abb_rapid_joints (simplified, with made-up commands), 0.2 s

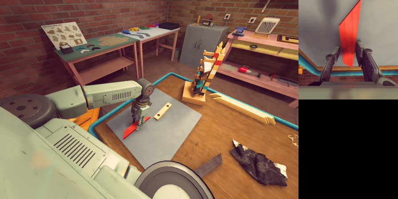R joints -99 109 97 126 76 92 -6, 466 256 34, -30 9 -95, -30 -95 0, 45. Torso joints 611. Base. Head 29 46. Camera 227 39 562, 61 33 -72, 48 -88 0
MoveAbsJ [-99.0,108.9,97.0,125.9,76.3,91.5,-6.3], v10, fine, tool0;
g_MoveTo 45.3;
Set_torso [611.2];
Set_base [0.0,0.0,0.0];
Set_head [28.6,45.8];

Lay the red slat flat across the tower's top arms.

MoveAbsJ [-99.1,109.0,96.9,125.9,76.3,91.5,-6.2], v10, fine, tool0;
g_MoveTo 5.4;
Set_base [0.1,0.0,0.0];
